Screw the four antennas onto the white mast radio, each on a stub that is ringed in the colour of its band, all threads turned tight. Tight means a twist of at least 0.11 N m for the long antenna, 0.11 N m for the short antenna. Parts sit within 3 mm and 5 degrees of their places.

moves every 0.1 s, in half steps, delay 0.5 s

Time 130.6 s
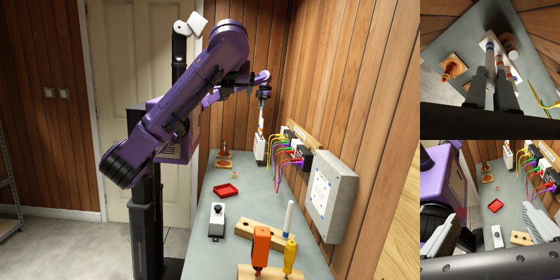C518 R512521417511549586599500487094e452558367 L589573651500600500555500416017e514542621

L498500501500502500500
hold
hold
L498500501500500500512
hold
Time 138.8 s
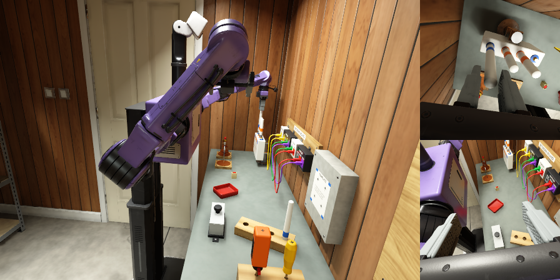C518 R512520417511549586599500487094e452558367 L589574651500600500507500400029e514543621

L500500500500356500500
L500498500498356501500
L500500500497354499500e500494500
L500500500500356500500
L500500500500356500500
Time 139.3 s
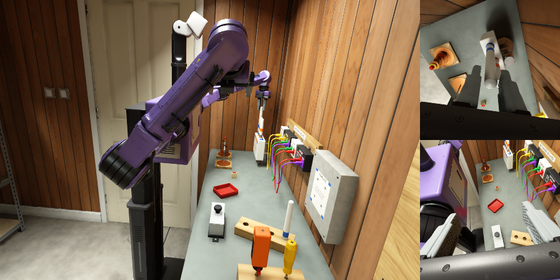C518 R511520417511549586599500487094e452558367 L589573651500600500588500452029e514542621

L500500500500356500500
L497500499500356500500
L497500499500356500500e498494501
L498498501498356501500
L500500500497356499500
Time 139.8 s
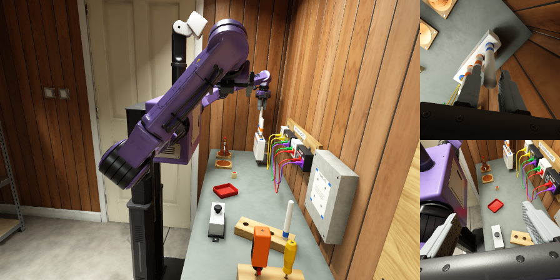C518 R511520417511549586599500487094e452558367 L589573651500600500585500552029e513540621

L500500500499356498500
L500500500500356500500
L500498500500356500500e501490496
L500498500500354500500
L500500500499356498500
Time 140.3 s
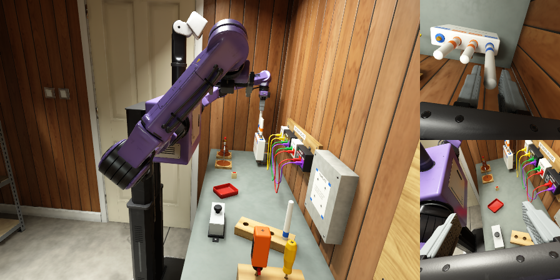C518 R511520417511549586599500487094e452558367 L588573651500600500498500600029e513538621

L500500500500356500500
L500500500497382499500
L500498500498424501500
hold
hold
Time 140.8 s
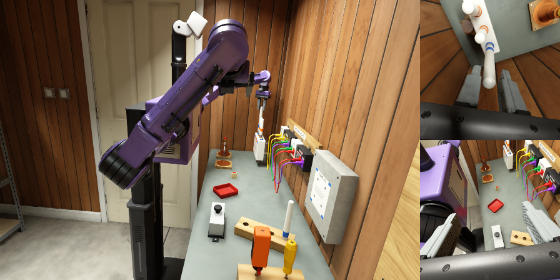C518 R511521417511549586599500487094e452558367 L589573651500600500412500548029e512535620

L500500500500500500471
hold
hold
hold
L498500501502524499500e496510508
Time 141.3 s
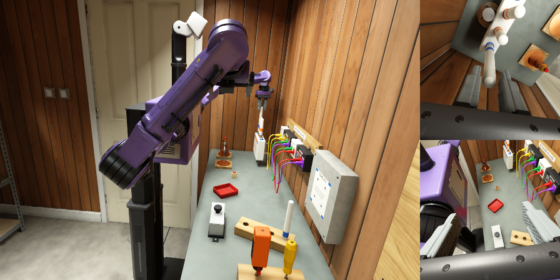C518 R511520417511549586599500487094e452558367 L589573651500600500403500476029e513533619

L498500501502570499500
L498500501502612499500
L498500501500636500500
L498500501500642500500
L498500501500644500500e499516504
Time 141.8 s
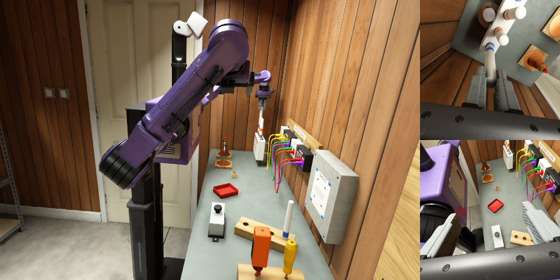C518 R512520417511549586599500487094e452558367 L589573651500600500403500475017e513533619

L498500501500644500500
L498500501500644500500
L498500501500644500500
L498500501502644499500
L498500501500644500500e499516503
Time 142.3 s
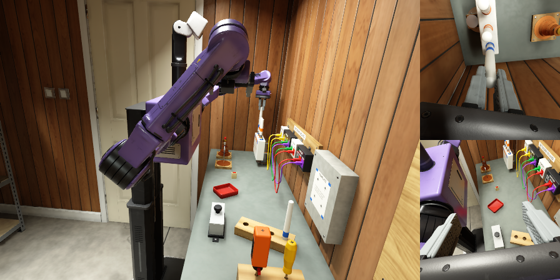C518 R512521417511549586599500487094e452558367 L589573651500600500411500545017e512535620

L498500501500644500500
L498500501500644500500
L498500501502644499500
L498500501502644499500
L498500501500644500500
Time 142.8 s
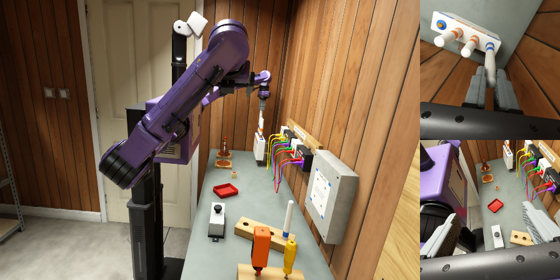C518 R512521417511549586599500487094e452558367 L589573651500600500495500600017e513537620

L498500501500644500500e501514502
L498500501500644500500
L498500501502644499500
L498500501502644499500
L498500501502644499500
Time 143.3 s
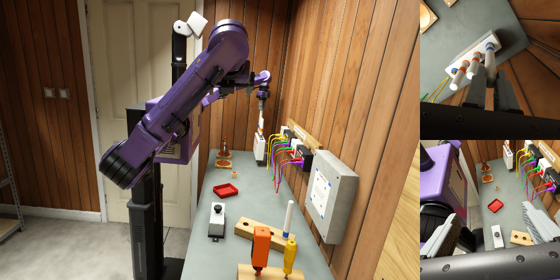C518 R512521417511549586599500487094e452558367 L589573651500600500584500555017e513540621

L499500503500644500500
L499500503500644500500e504514499
L498500501500646500500
L498500501500620500500
L498500501500576500500
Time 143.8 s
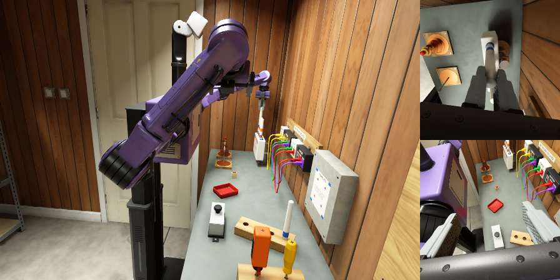C518 R512521417511549586599500487094e452558367 L589574651500600500594500465017e513542621

hold
hold
hold
hold
L498500501500500500512
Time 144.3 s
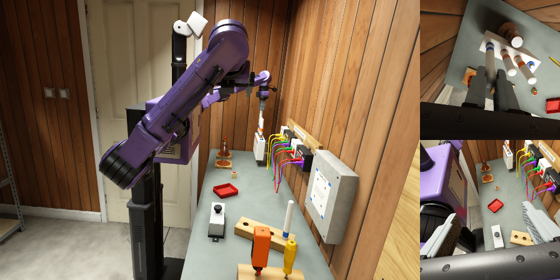C518 R512521417511549586599500487094e452558367 L589574651500600500508500400017e514544621

hold
L500500500
hold
L502500499500474500500
L500500500500430500500
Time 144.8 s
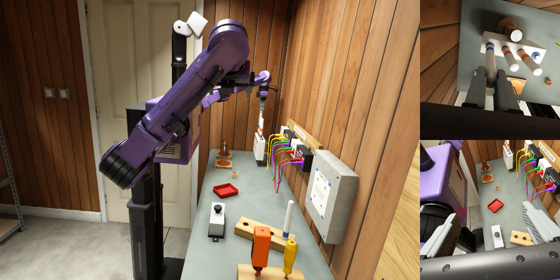C518 R512520417511549586599500487094e452558367 L589574651500600500493500400017e514544621

L500500500500390500500
L500500500500366500500
L500498500500358500500e497496499
L500498500500356500500
L500500500500358500500
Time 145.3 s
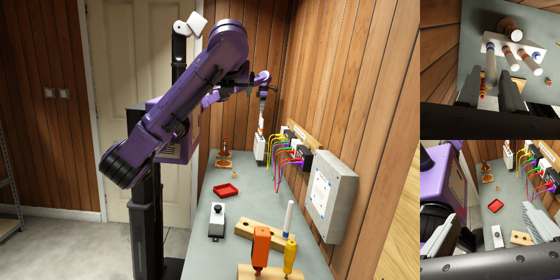C518 R512520417511549586599500487094e452558367 L589574651500600500496500400029e514544621

L500500500500358500500
L499500498500358500500
L499500498500356500500
L499500498499356498500
L500500500499356498500e496492501
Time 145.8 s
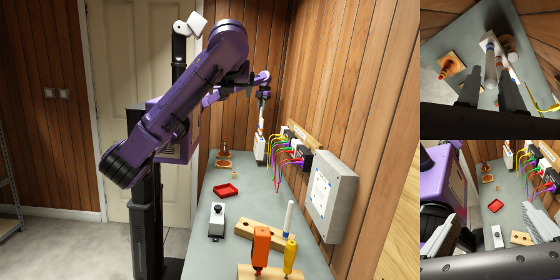C518 R511520417511549586599500487094e452558367 L589574651500600500568500427029e514542621

L500500500500356500500
L500500500498358501500
L500498500498358501500e503494497
L498500501500358500500
L498500501500356500500
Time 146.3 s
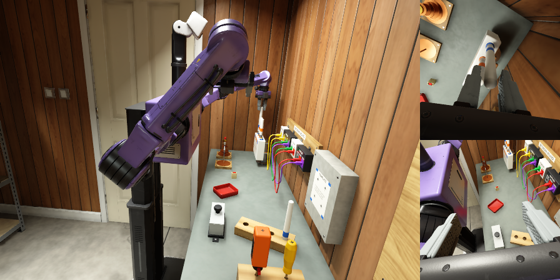C518 R511520417511549586599500487094e452558367 L589574651500600500595500532029e513540621

L500500500500356500500
L500498500499356498500
L500498500499356498500
L500500500499358498500e500492500
L500500500498358501500
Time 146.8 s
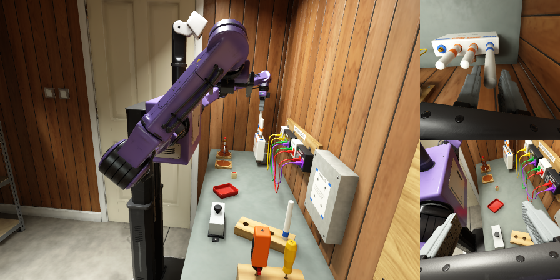C518 R512520417511549586599500487094e452558367 L589574651500600500521500598029e513538621

L500500500498358501500
L500500500498356501500
L500500500500382500500
L500500500500426500500
hold
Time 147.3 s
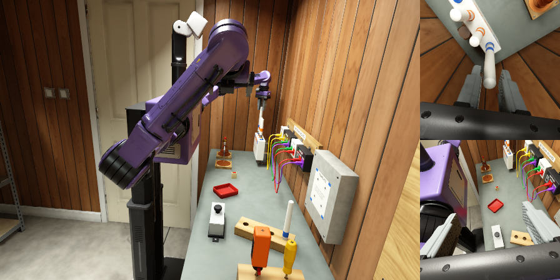C518 R512520417511549586599500487094e452558367 L589574651500600501426500567029e512536620

hold
L500500500500498500471
hold
hold
hold
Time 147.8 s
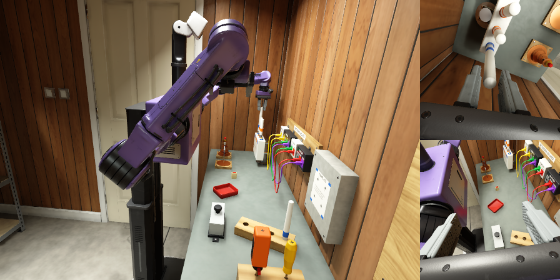C518 R512520417511549586599500487094e452558367 L589574651500600500402500483029e512533619

L498500501500524500500
L498500501500564500500e496514506
L498500501502604499500
L498500501500624500500
L498500501500632500500
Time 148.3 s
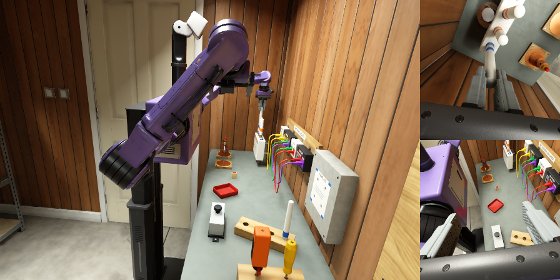C518 R512520417511549586599500487094e452558367 L589574651500600500402500479017e512533619

L498500501500632500500
L497500499500634500500
L498500501500634500500e499516504
L498500501500634500500
L498500501500632500500
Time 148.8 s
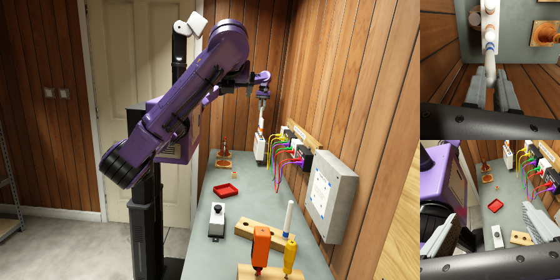C518 R512520417511549586599500487094e452558367 L589574651500600500403500526017e512535620

L498500501500632500500
L498500501500634500500
L498500501500634500500
L498500501500634500500e499518503
L498500501500632500500
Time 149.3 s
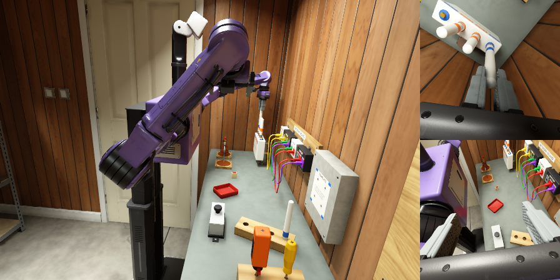C518 R512520417511549586599500487094e452558367 L589574651500600500476500597017e513537620

L498500501500632500500
L498500501500632500500
L498500501500634500500
L498500501500634500500
L498500501500634500500
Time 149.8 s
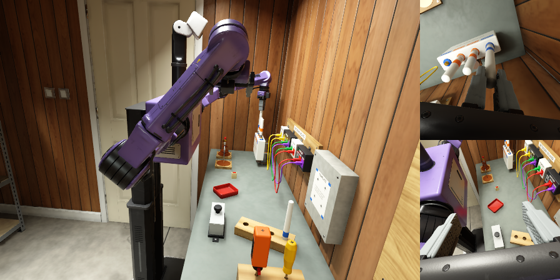C518 R512521417511549586599500487094e452558367 L589574651500600500566500575017e513539621

L498500501502634499500
L498500501500634500500
L499500503500628500500e502514499
L499498503500620500500
L498498501502608499500
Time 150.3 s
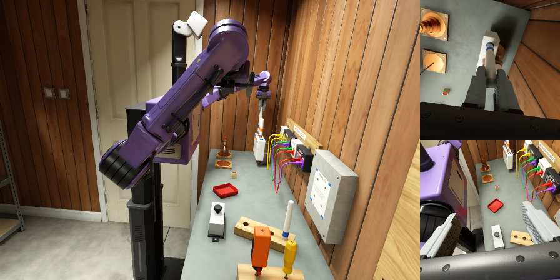C518 R512521417511549586599500487094e452558367 L589574651500600500599500489017e513541621

L498498501502594499500
L498498501500578500500
L498498501500564500500
L498498501500550500500
L498498501500540500500
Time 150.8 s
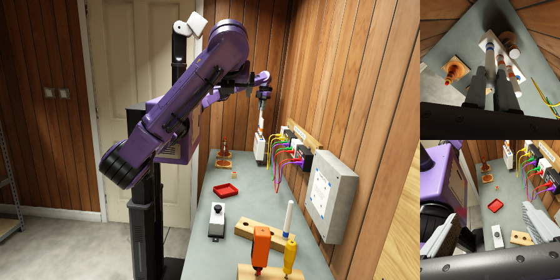C518 R512521417511549586599500487094e452558367 L589574651500600500551500414017e514543621

L498498501500528500500
hold
hold
hold
hold
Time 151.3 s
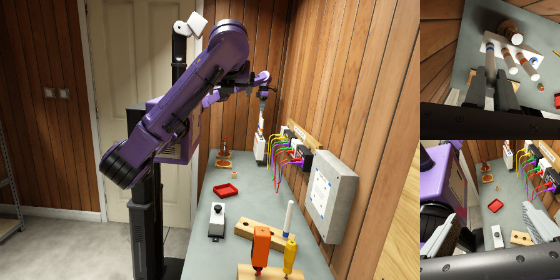C518 R512520417511549586599500487094e452558367 L589574651500600500503500400017e514544621

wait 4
L498498501500500500523
hold
hold
hold
L500490500
L500476500
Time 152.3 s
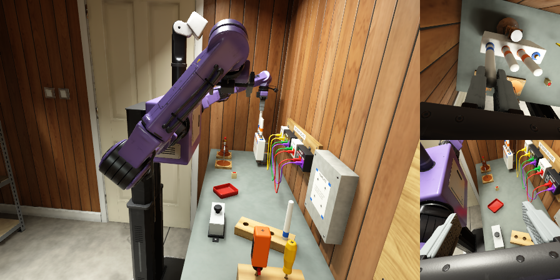C518 R512520417511549586599500487094e452558367 L589574651500600500494500400017e514544621

L498456488500496500500
L497438467499490498500
L495444430499486498500
L492468389499484496500
L489496358497484497500e457518529
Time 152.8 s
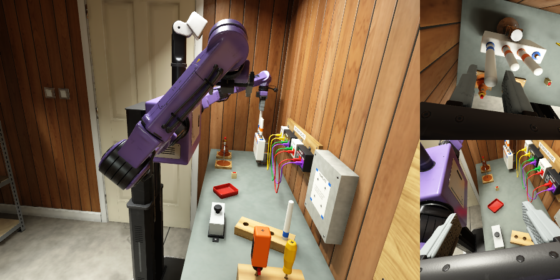C518 R511520417511549586599500487094e452558367 L588574651500600500494500400040e514544621

L487514339494484496500
L485520334492484494500
L487520333491484492500
L487520331488484489500
L488518331487484487500
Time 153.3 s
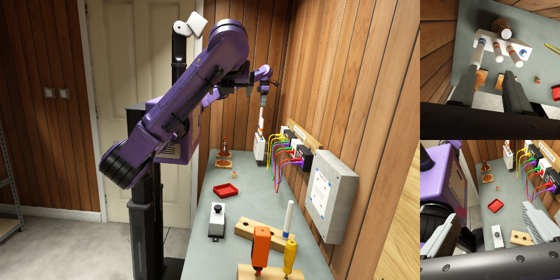C518 R511520417511549586599500487094e452558367 L588564642501600500500500400040e512540622

L488518331485484486500
L488518331484484484500
L490518330483486482500e516500492
L490518330481486481500e523498488
L492518329478486480500e530496483
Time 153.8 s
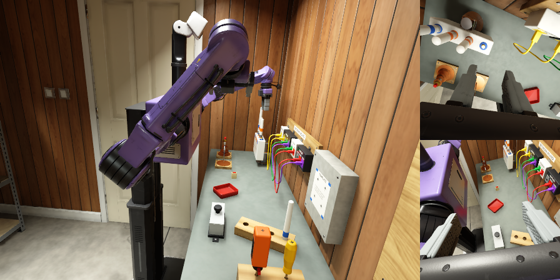C518 R512520417511549586599500487094e452558367 L585567608507600497512496401040e505544626

L492516329478484478500e533490480
L492516329475486477500e540488474
L492516329474486475500e546486467
L492516327473486476500e551486464
L492514327470488474500e558484453
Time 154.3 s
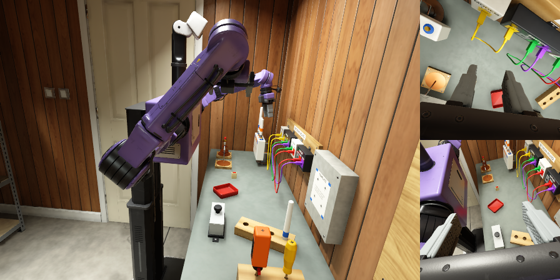C518 R511520417511549586599500487094e452558367 L583571573519597489522484404040e507544625

L494512327469488472500e563484444
L494512327466488469500e567484435
L492510334466490469500e568486426
L492510346467492471500e565492423
L492506372473494476500e556498430
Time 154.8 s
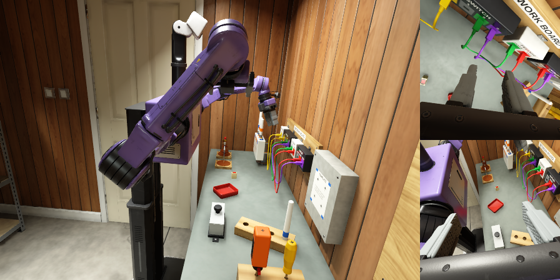C518 R511520417511549586599500487094e452558367 L582574538537590477528465411040e516541620

L494504403476496481500
L496502438485498486500
hold
L498500488
L499500498497500499500
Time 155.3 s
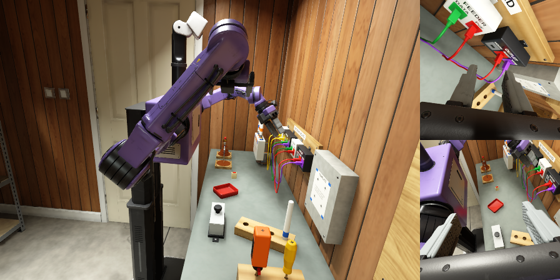C518 R511520417511549586599500487094e452558367 L580577504556574463526442423040e529537606

hold
L500500500
B500500499
B500500491
B500500475
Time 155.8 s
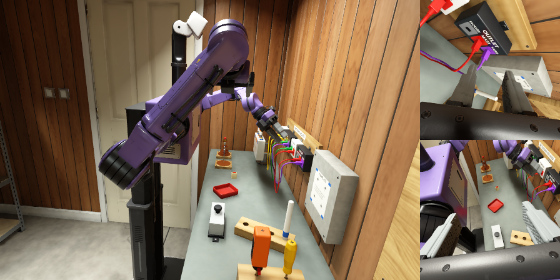C518 R512521417511549586599500487094e452558367 L579577490563565457522432430040e535537597

R497500499 L499500498 B500500456
L498498494 B500500442
B500500433
R497500497 B500500430
B500500432
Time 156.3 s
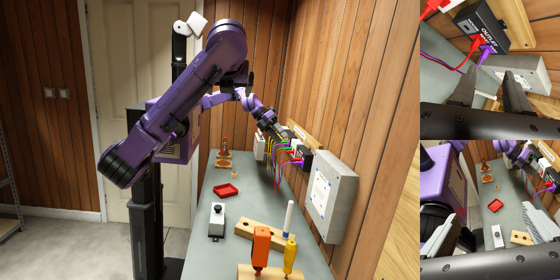C518 R510520416513549586599500486094e451558367 L579577489563564456521431430040e536538597

L501500502 B500500440
B500500453
B500500470
B500500488
R505500502 L504500505
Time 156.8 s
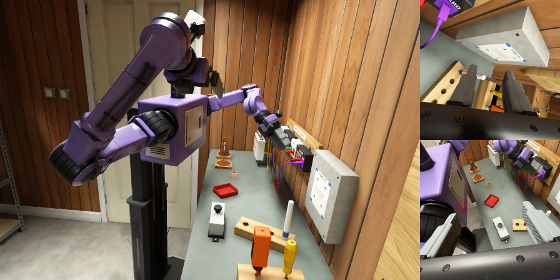C518 R490521405531549581593500464094e424558369 L573577460552564443506431427040e553537578

hold
hold
L498500501
L497500499
hold
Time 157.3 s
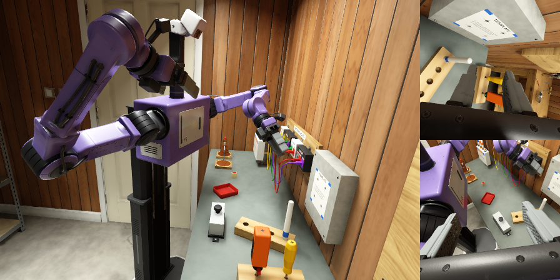C518 R478521401541549577588500453094e405559375 L567577446545564438497432427040e563537562

hold
hold
L504512492501494508500
L507528483503486520500
L512554466505472539500
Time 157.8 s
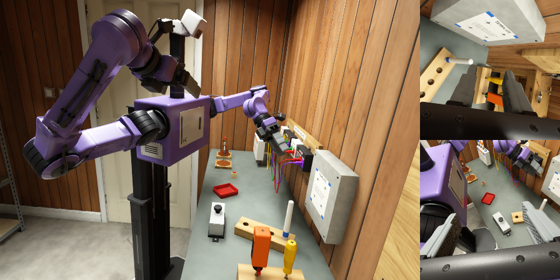C518 R478521401540549577589500454094e406558375 L568577447545564438497431427040e563537563

L517574452510460554500
L525584437516448566500e506508388
L528584427523438573500e498514363
L529578424531432572500e485520345
L523572433538428567500e469524335
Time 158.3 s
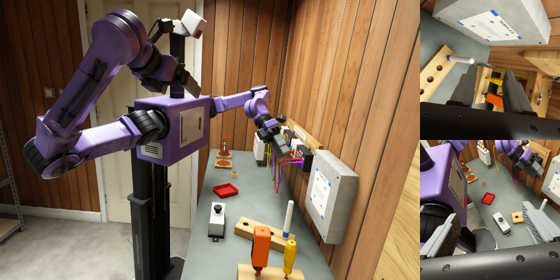C518 R479520401540549577589500454094e406558375 L568580445543567440505432427040e564537561

L512572454543432557500e458530347
L501576478542438549500
L495566498536452536500
L496550506527466524500
L498526505
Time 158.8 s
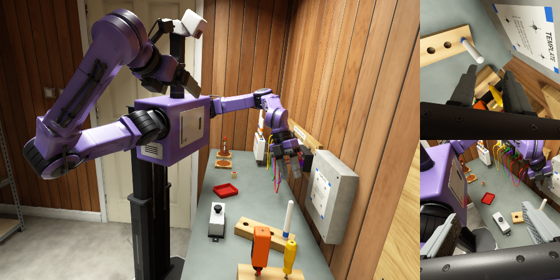C518 R479521401541549577589500454094e406558375 L574597432524591467562459433040e564539537

L499512504506492504500
hold
hold
hold
hold
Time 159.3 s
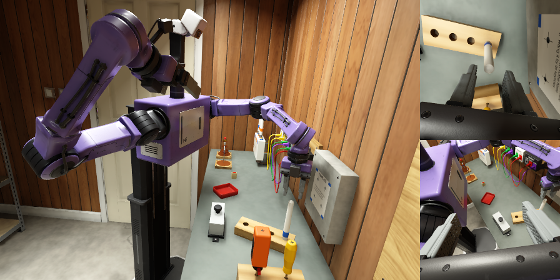C518 R479521401541549577589500454094e405558375 L574610428502600497589497455040e556546511

hold
hold
L502500499
hold
L502502499
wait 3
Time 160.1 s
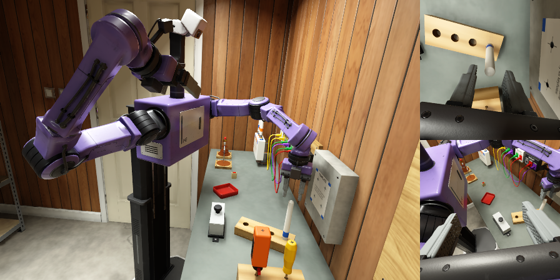C518 R479521401540549577589500454094e405558375 L574611428500600499591500458040e555547510

L500510500502500499500
L497520499503500501500
L497534499
L497540497
L499540498
L500534500
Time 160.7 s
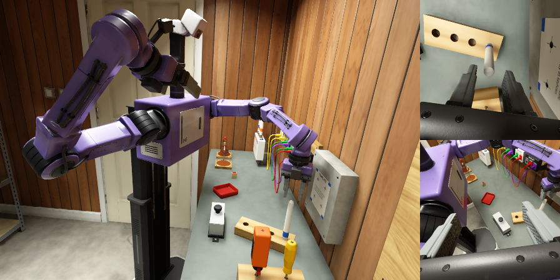C518 R479521401540549577589500454094e405558375 L574612428500600499591500458040e555547510

L501520502
hold
hold
L500502500500500500460
hold
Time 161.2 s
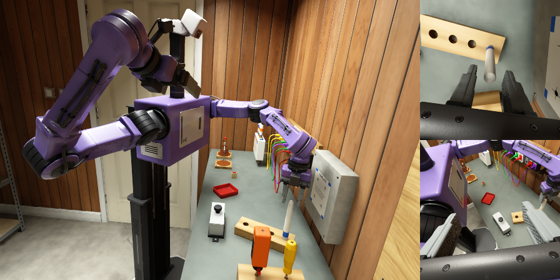C518 R479521401540549577589500454094e405558375 L574618427500600501591501458040e554550508

hold
hold
hold
hold
L500484500500494500500
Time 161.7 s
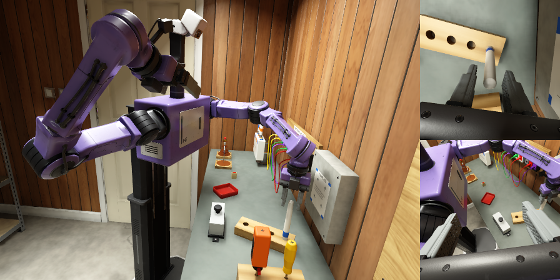C518 R479521401540549577589500454094e405558375 L574621428500600500591501458040e554552508

L500466500500486500500e501488504
L500432500499474498500
L498404501500462500500
L498374505500450500500
L494356513500440500500e488418515
L490348527500432500500e491410529
L483348544500424500500e492406545
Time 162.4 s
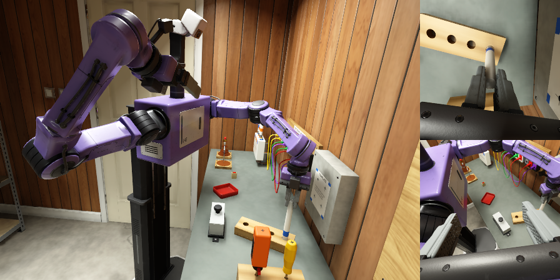C518 R479521401540549577589500454094e405558375 L574619427500600501592501461017e554551508

L475360568500418500500
L468376591500414500500
L459402615500414500500
L454426630501418502500e488410631
L452454631501428502500e486430632
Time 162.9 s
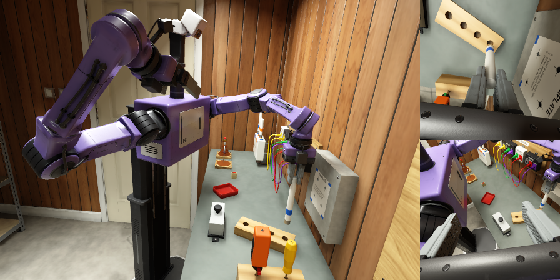C518 R479521401540549577589500454094e406558375 L573594429500600500600500496017e553536511

L457474621501440502500e484450620
L465490595501456502500
L475496568501470502500
L486500539503482501500
hold
